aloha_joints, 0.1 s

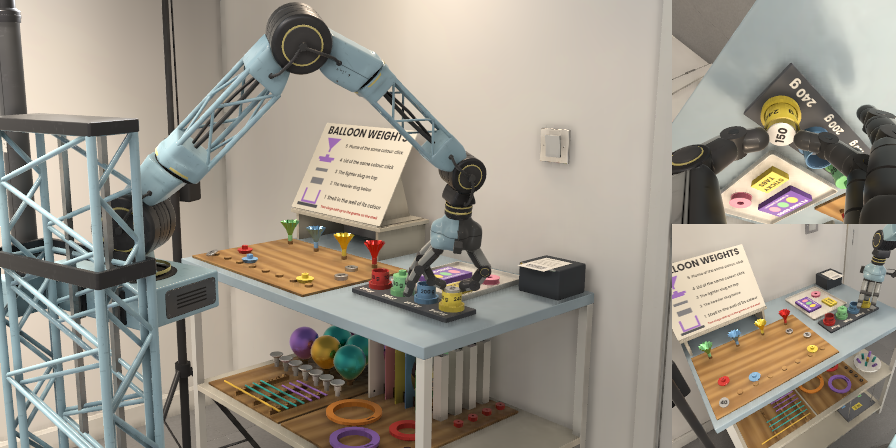R joints 64 39 26 98 -8 47 -155, 577 -453 64, 12 14 -98, -46 89 7, 26, tips 0 -29 159, 30 95 176, 0 21 161, -30 95 176. Torso joints 451. Camera -1037 -1296 584, 79 57 -20, 58 -81 -1
[1.117, 0.679, 0.452, 1.713, -0.136, 0.815, -2.704, 0.17, 0.000, -0.029, 0.159, 0.030, 0.095, 0.176, 0.000, 0.021, 0.161, -0.030, 0.095, 0.176, 0.451]

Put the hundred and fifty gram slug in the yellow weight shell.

[1.117, 0.680, 0.452, 1.714, -0.136, 0.814, -2.704, 0.07, 0.000, -0.030, 0.159, 0.030, 0.095, 0.176, 0.000, 0.020, 0.161, -0.030, 0.096, 0.176, 0.451]
